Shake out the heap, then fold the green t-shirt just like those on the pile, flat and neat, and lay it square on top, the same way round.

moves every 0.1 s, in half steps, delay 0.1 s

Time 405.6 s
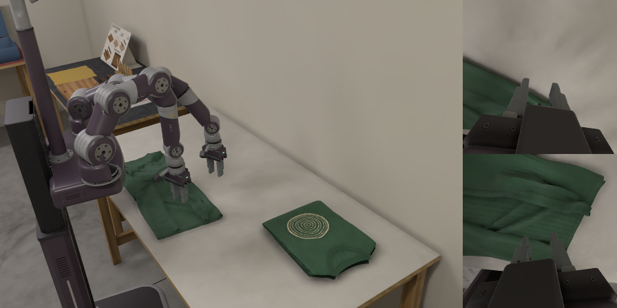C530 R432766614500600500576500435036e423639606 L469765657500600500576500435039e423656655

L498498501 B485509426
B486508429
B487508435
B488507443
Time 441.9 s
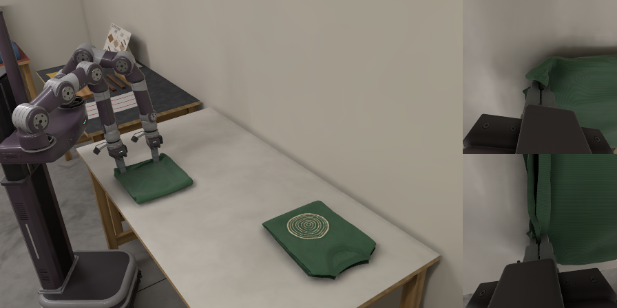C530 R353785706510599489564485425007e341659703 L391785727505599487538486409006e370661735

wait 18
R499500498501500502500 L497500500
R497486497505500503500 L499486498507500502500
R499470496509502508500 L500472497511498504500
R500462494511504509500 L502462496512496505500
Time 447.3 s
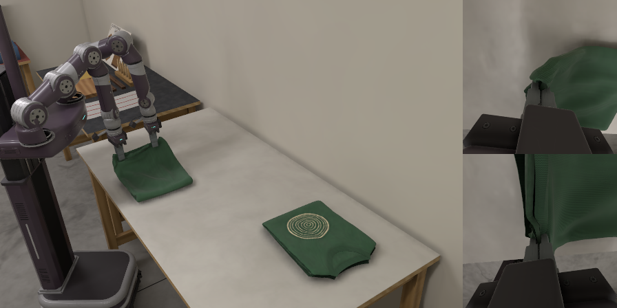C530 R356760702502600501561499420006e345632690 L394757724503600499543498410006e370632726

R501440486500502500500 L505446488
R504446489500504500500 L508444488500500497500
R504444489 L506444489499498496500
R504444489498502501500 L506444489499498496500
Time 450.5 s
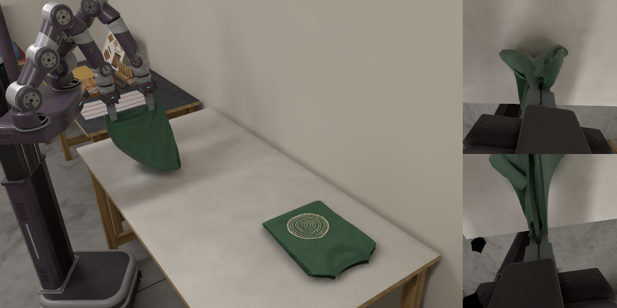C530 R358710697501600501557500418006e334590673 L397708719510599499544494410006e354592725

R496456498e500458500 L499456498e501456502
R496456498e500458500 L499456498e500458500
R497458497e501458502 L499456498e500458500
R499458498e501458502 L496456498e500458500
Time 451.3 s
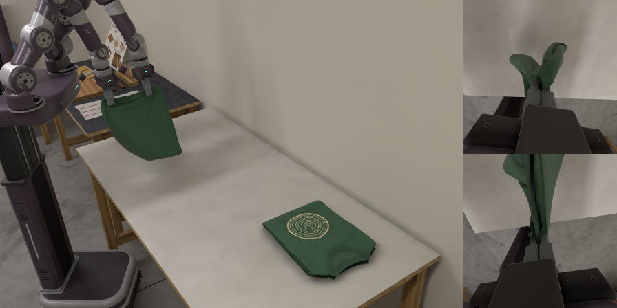C530 R358693697501600501557500418006e335573674 L397691719510599499544495410006e355575724

hold
hold
hold
hold
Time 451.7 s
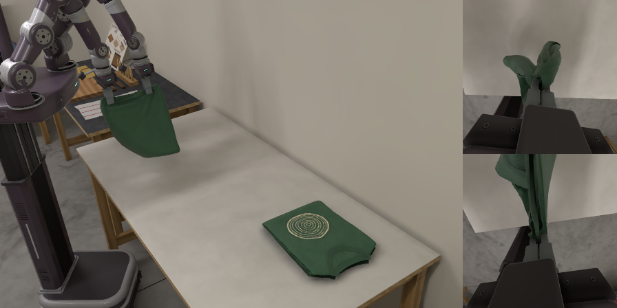C530 R358692697501600501557500418006e335573674 L397691719510599499544495410006e355575724

hold
hold
hold
hold
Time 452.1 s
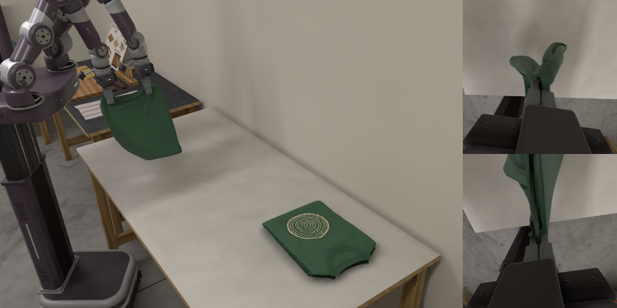C530 R358692697501600501557500418006e335573674 L397691719510599499544495410006e355575724

hold
hold
hold
hold
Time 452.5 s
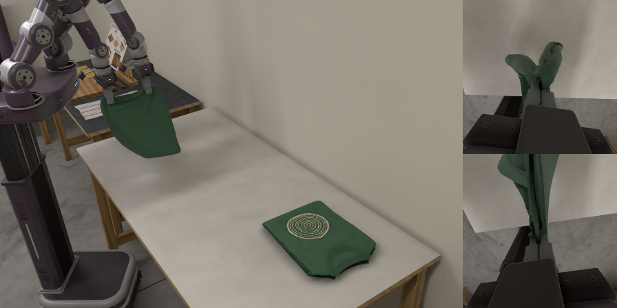C530 R358692697501600501557500418006e335573674 L397691719510599499544495410006e355575724

hold
hold
hold
hold
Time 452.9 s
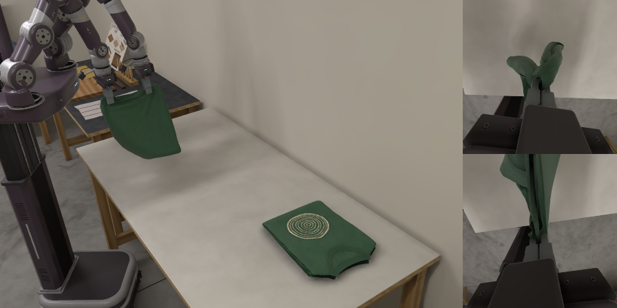C530 R358692697501600501557500418006e335573674 L397691719510599499544495410006e355575724

hold
hold
hold
hold
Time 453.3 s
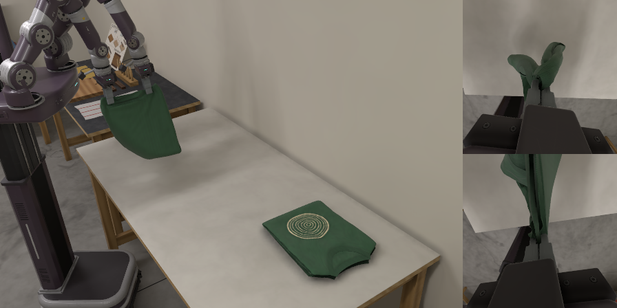C530 R358692697501600501557500418006e335573674 L397691719510599499544495410006e355575724

hold
hold
hold
B502498500
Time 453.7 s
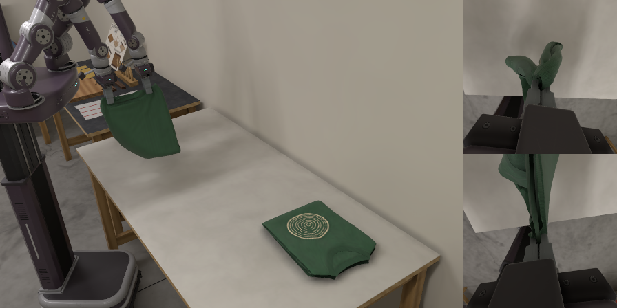C530 R358692697501600501557500418006e335573674 L397691719510599499544495410006e355575724

B505495500
B509491499
B513486498
B518482498
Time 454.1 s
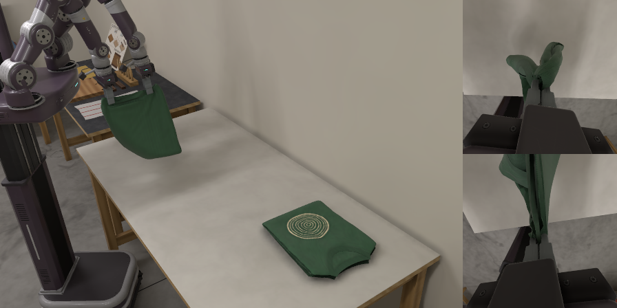C530 R360692695501600501557500418006e339573670 L399691716510599499544494410006e359575720

B521478498
B525474498
R499498498 B528471498
L499498498 B531468498
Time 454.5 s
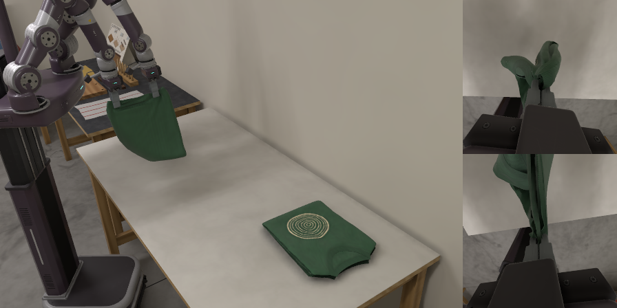C530 R370692683501600501556500417006e349572658 L409691705510599499543494410006e369575709

B534464497
B538461496
B540459496
B543456496
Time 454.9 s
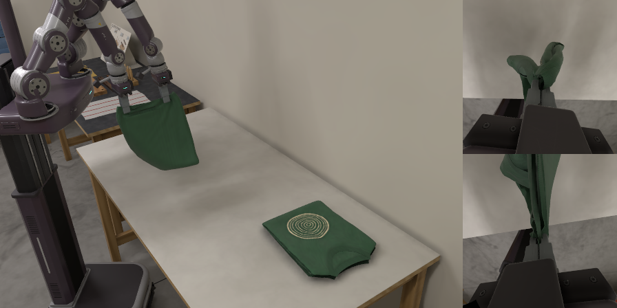C530 R385692666501600501556500417006e364572640 L424691687510599499543494410006e385575691

B545453496
B546451496
B547450496
B549449496
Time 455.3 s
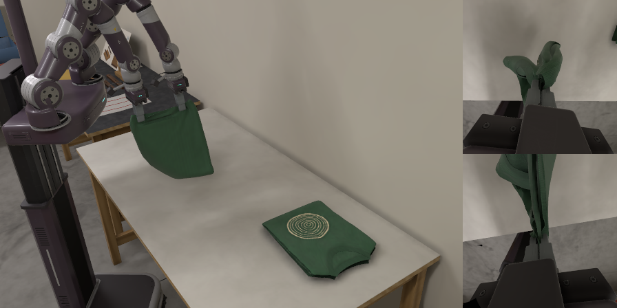C530 R404692643501600501554500416006e383572618 L444691664510599499541495409006e404575668

B551448496
B551447495
B551447495
B551447495
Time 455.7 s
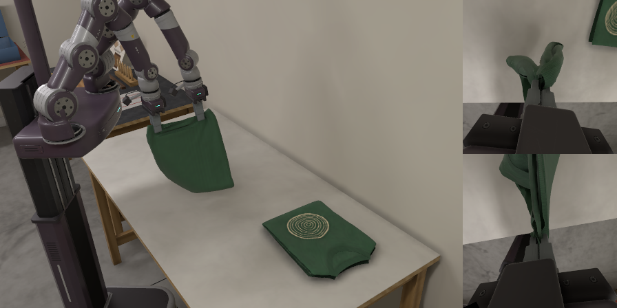C530 R427692615501600501553501415006e403573593 L467691635510599499540495409006e425575642

B551447496
B550448496
B549449496
B548450495
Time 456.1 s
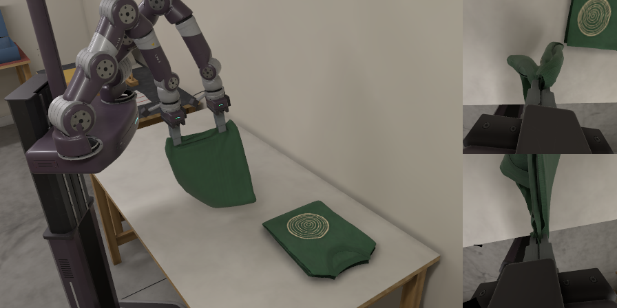C530 R447692589501600501552501415006e423572567 L488691609510599499539495408006e446575617

B547452496
B545454496
B542456496
B540458496
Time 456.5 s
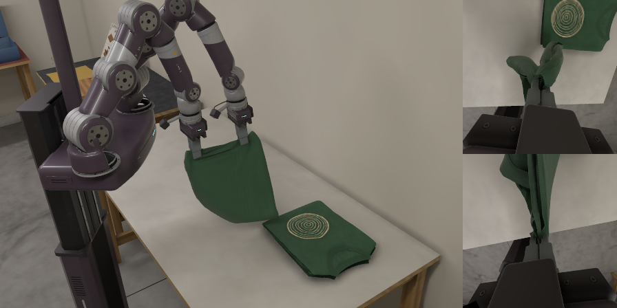C530 R463692569501600501551501414006e441572545 L504691588510599498538495408006e464575594

B537461497
B534464497
B531468497
B528471498
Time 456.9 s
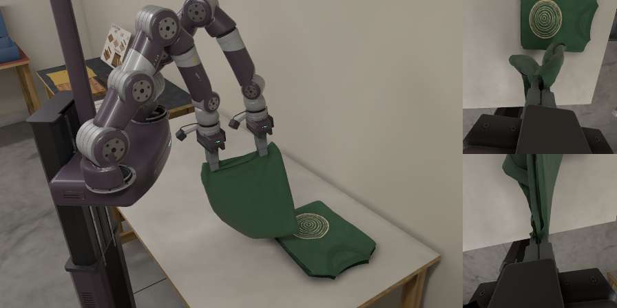C530 R477692550501600501550501414006e454572527 L518691568510599498537495407006e478575576

B525475498
B521478498
B517482498
B513486499
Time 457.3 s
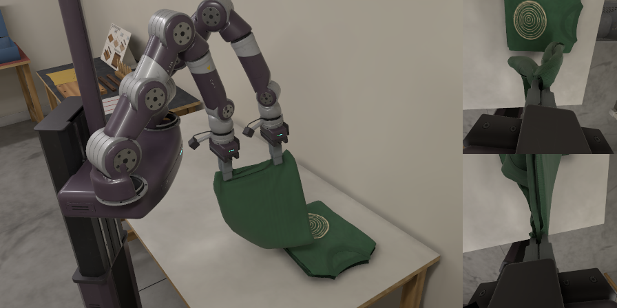C530 R487692536501600501550501413006e462572516 L528691555510599498536495407006e486575564

B510491499
B506495500
hold
hold
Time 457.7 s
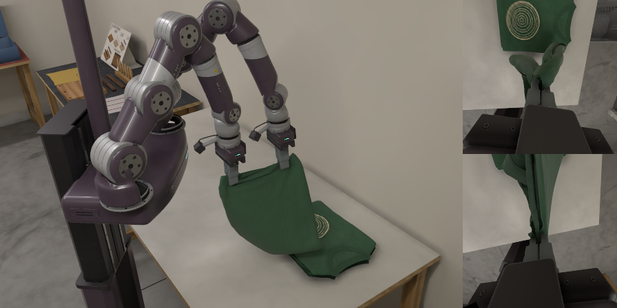C530 R489692533501600501550501413006e464572513 L530691552510599498536495407006e489575561

hold
hold
hold
hold
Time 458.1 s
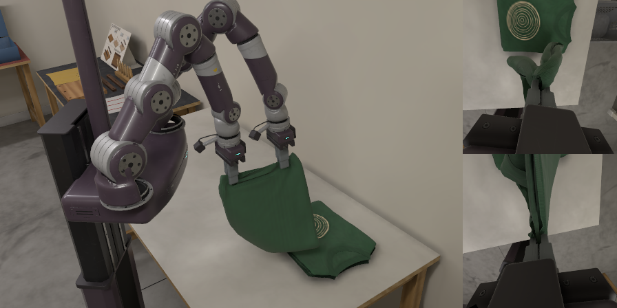C530 R489692534501600501550500413006e465572513 L530691552510599498536494407006e489575561

hold
hold
hold
hold
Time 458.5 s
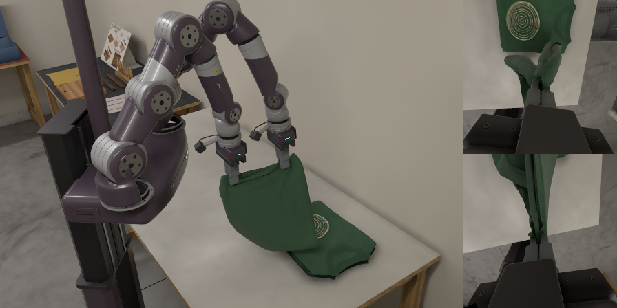C530 R489692534501600501550500413006e465572513 L530691552510599498536495407006e489575561

hold
hold
hold
hold
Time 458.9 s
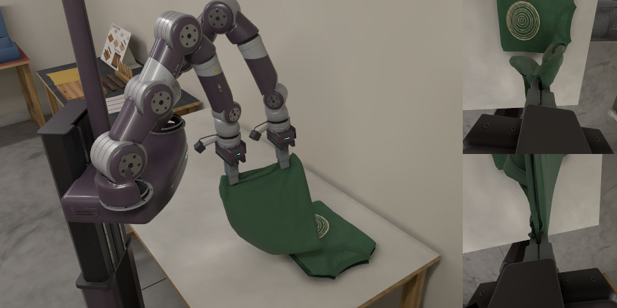C530 R489692534501600501550500413006e465572513 L530691552510599498536495407006e489575561

hold
hold
hold
hold
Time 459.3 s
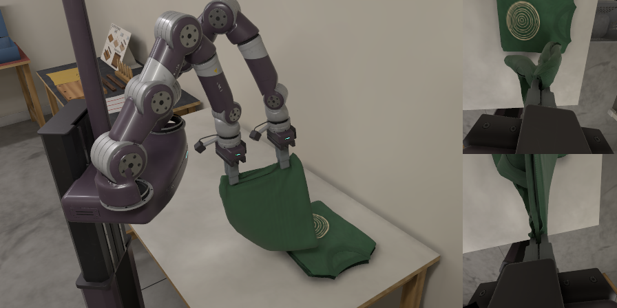C530 R489692534501600501550500413006e465572513 L530691552510599498536495407006e489575561

hold
hold
hold
hold
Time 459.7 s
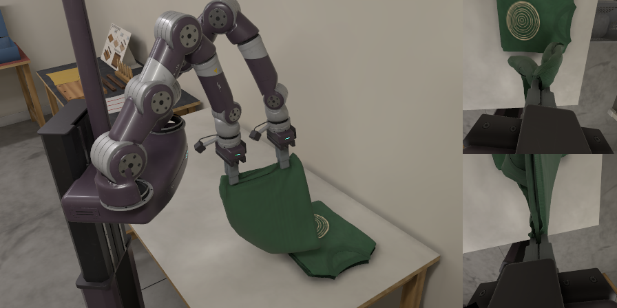C530 R489692534501600501550500413006e465572513 L530691552510599498536495407006e489575561

hold
hold
hold
hold
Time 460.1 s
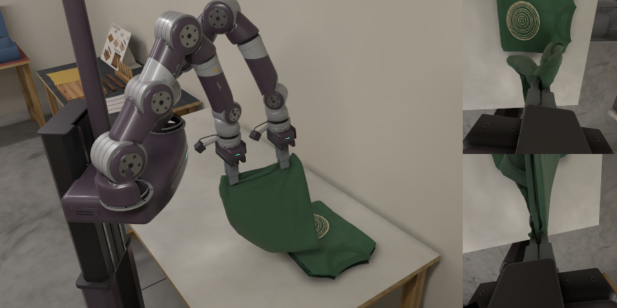C530 R489692534501600501550500413006e465572513 L530691552510599498536495407006e489575561

hold
hold
hold
hold
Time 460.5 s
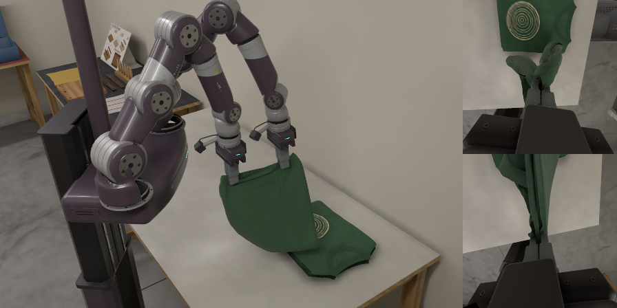C530 R489692534501600501550500413006e465572513 L530691552510599498536495407006e489575561

hold
hold
hold
B498503500
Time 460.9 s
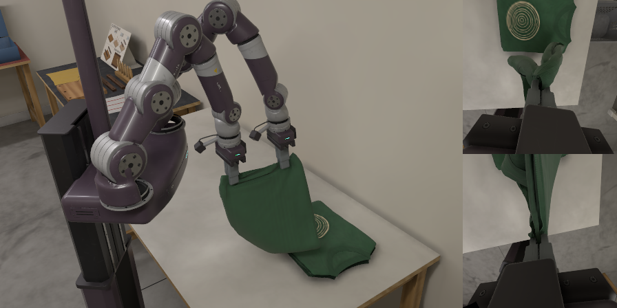C530 R489692534501600501550500413006e465572513 L530691552510599498536495407006e489575561

B493509500
B485519500
B478528500
B471536500
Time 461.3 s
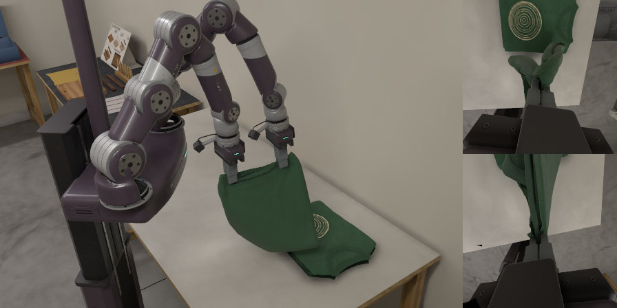C530 R486692538500600502550501413006e459572521 L527691557510600499536495407006e484574569

B466542500
B463546500
B461549500
B460551500
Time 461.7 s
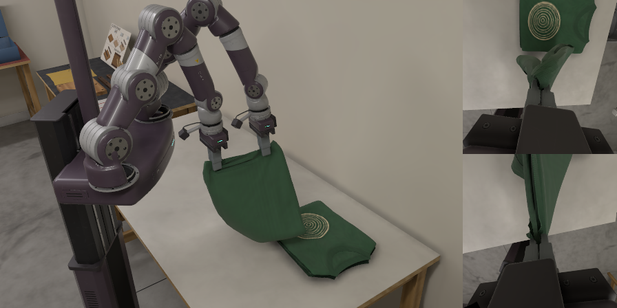C530 R472692561501600501550500413006e446572542 L513691579510599498536494407006e470575591

B460550500
B462548501
B465543501
B470537500
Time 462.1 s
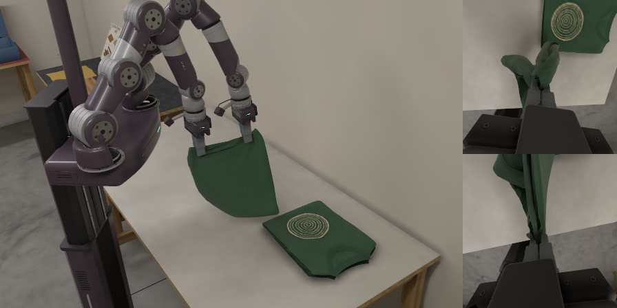C530 R458692584501600501550500413006e432572565 L499691603510599498536494407006e457575614

B476530500
B483522500
B491512500
hold
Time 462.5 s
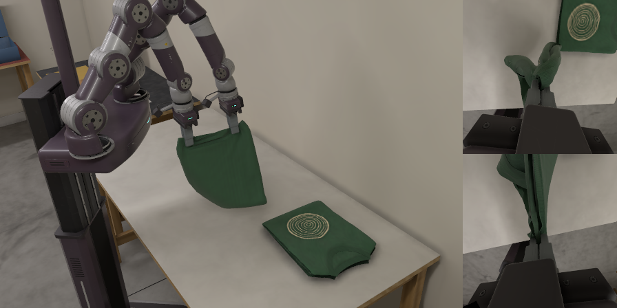C530 R450692597501600501550500413006e426572575 L491691616510599498536494407006e450575624

hold
hold
hold
hold
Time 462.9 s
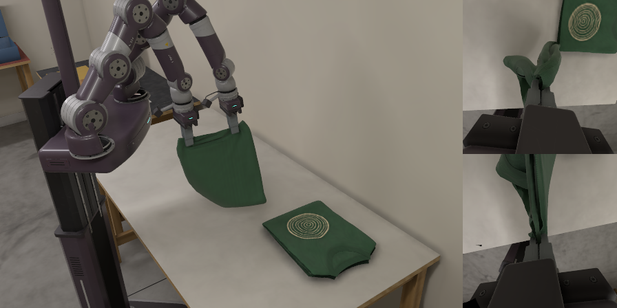C530 R451692596501600501550501413006e426573576 L492691614510599498536495407006e450575624

hold
hold
hold
hold
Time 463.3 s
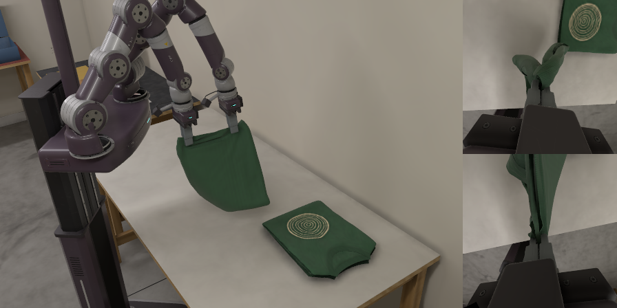C530 R450692597501600501550500413006e426572576 L491691616510599498536494407006e450575624

hold
hold
hold
hold
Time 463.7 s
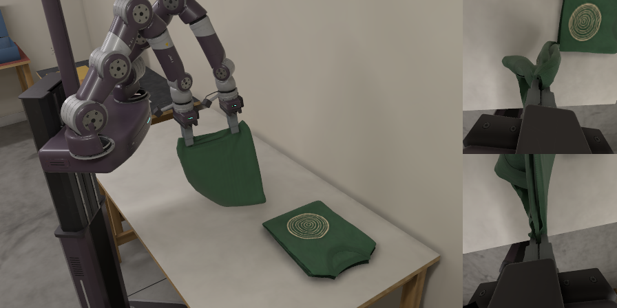C530 R451692597501600501550501413006e426572576 L492691615510599498536495407006e450575624

R504498520502500499500 L504498520
R514498541 L513498542502500499500
R518498551503498497500 L516498552
R518500551 L518498554502498499500
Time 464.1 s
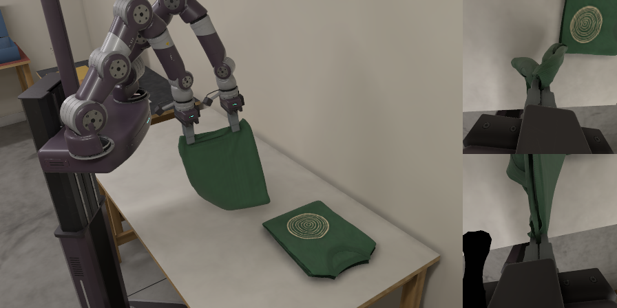C530 R453692603502600502550501413006e426574579 L493691621510599499536495407006e451575629

R517500549503500497500 L518498551503498497500
R518498548503500497500 L517500549
R518498545505498496500 L515500548
R518500545 L518498548503500497500
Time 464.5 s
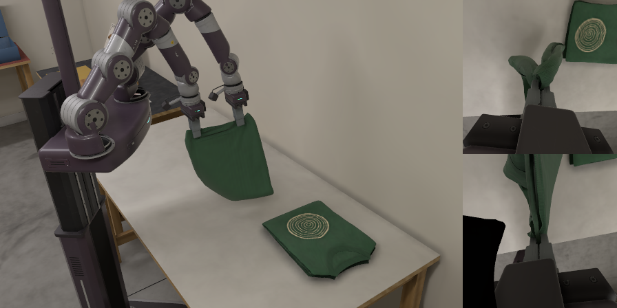C530 R457692614504600503551501414006e427578583 L498691633511599499537495407006e453577635

R521500545505500496500 L521498548
R522500547505500496500 L521500548503498497500
R524500546506498498500 L521500548
R523500544506498498500 L522500547
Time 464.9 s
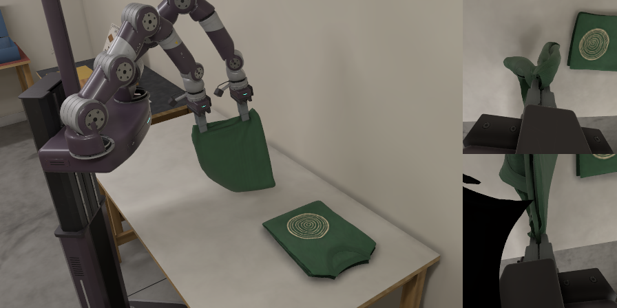C530 R463693624506600506551502414006e429583588 L503692644512599501538496407006e455579641

R523500544505498496500 L524500546503500497500
R524500543505498496500 L524500546
R524500543505498496500 L522502547504498499500
R524502543505498496500 L524502546
